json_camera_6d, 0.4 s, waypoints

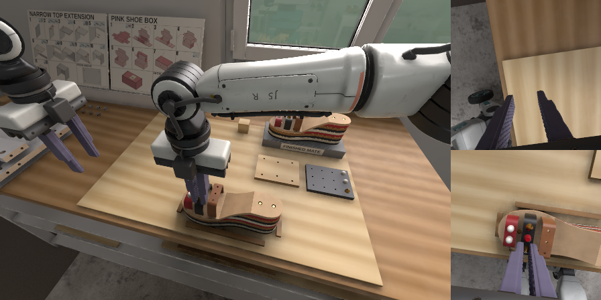R -58 106 432, 0 71 70, 97 17 -17, 10. L -333 22 448, 0 71 70, 24 -68 69, 40. Base. Camera 480, 0 -71 -70
{"right": {"position": [-0.058, 0.106, 0.432], "rotation": [0.240, -0.680, 0.693, 0.971, 0.169, -0.171], "gripper": 0.010}, "left": {"position": [-0.333, 0.022, 0.448], "rotation": [-0.970, -0.170, 0.172, 0.242, -0.679, 0.693], "gripper": 0.040}, "base": [0.000, 0.000, 0.000]}

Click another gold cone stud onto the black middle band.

{"right": {"position": [-0.058, 0.117, 0.442], "rotation": [0.244, -0.676, 0.696, 0.970, 0.171, -0.173], "gripper": 0.000}, "left": {"position": [-0.333, 0.022, 0.448], "rotation": [-0.970, -0.168, 0.174, 0.242, -0.680, 0.693], "gripper": 0.040}, "base": [0.000, 0.000, 0.000]}
